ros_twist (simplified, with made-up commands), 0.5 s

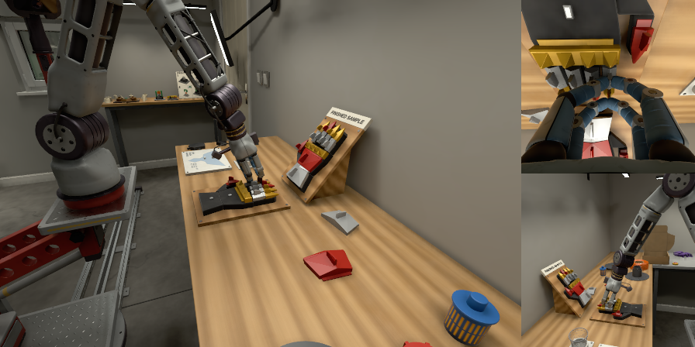R 760 -132 66, 35 3 -94, 0 100 3, 0, tips 19 -4 144, 18 10 145, -18 4 145, -18 -5 145. Base. Camera 519 -801 409, 33 84 -43, 93 -36 0

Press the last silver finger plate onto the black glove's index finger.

twist: {linear: {x: -0.001, y: 0.001, z: 0.010}, angular: {x: 0.00, y: 0.00, z: 0.00}}
gripper: {position: 0.000}
thumb: {thumb_x: 0.000, thumb_y: -0.013, thumb_z: 0.011}
index: {index_x: 0.000, index_y: 0.018, index_z: 0.019}
middle: {middle_x: 0.000, middle_y: 0.017, middle_z: 0.020}
ring: {ring_x: 0.000, ring_y: -0.017, ring_z: 0.019}
cmd_vel: {linear: {x: 0.000, y: 0.000}, angular: {z: 0.000}}
